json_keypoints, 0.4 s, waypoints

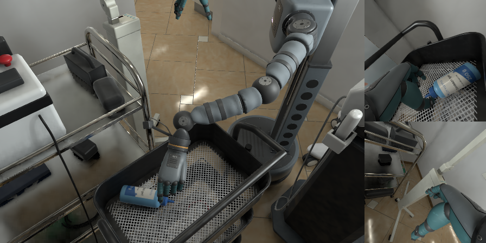R 434 81 1053, 0 0 -100, 100 0 0, 96, tips 15 -12 123, 21 106 124, 4 106 125, -13 107 122, -28 104 102. L 471 663 805, 12 23 -97, -8 -97 -24, 33, tips 15 -14 125, 15 -81 125, 6 -43 74, -10 -40 66, -21 -39 60. Camera 373 1037 1580, 7 -64 -76, -99 -11 0
{"right": {"points": [434.1, 81.2, 1173.2, 375.8, 81.2, 1053.3, 491.8, 80.9, 1053.0], "thumb": [14.9, -12.0, 123.1], "index": [21.1, 105.6, 124.2], "middle": [3.9, 106.3, 125.3], "ring": [-12.6, 106.7, 121.6], "little": [-28.2, 104.3, 102.2]}, "left": {"points": [457.0, 635.0, 920.5, 469.2, 637.2, 798.2, 473.3, 688.8, 811.1], "thumb": [14.7, -13.7, 124.5], "index": [14.9, -80.6, 125.3], "middle": [6.0, -43.5, 74.4], "ring": [-9.9, -40.0, 65.8], "little": [-21.4, -39.4, 59.6]}}

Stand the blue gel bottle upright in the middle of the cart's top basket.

{"right": {"points": [433.9, 81.3, 1173.1, 375.7, 81.4, 1053.2, 491.7, 81.1, 1053.0]}, "left": {"points": [459.0, 639.6, 886.7, 471.8, 644.4, 765.0, 475.1, 690.9, 776.7], "thumb": [14.8, -15.4, 124.3], "index": [15.1, -77.2, 125.1], "middle": [6.0, -43.5, 74.0], "ring": [-9.9, -40.7, 66.1], "little": [-21.4, -38.4, 59.7]}}
